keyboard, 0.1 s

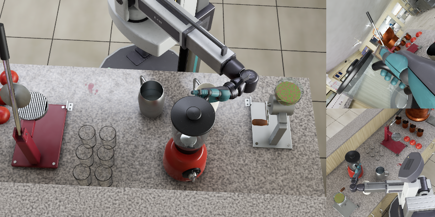R 177 1340 705, -37 -5 -93, -93 0 37, 0, tips 54 100 77, 22 53 94, 5 53 98, -12 51 95, -29 50 85. Camera 2501, 3 88 47, 100 -3 0

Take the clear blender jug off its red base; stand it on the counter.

> s1 index 0 0 -1 ring 0 0 -1
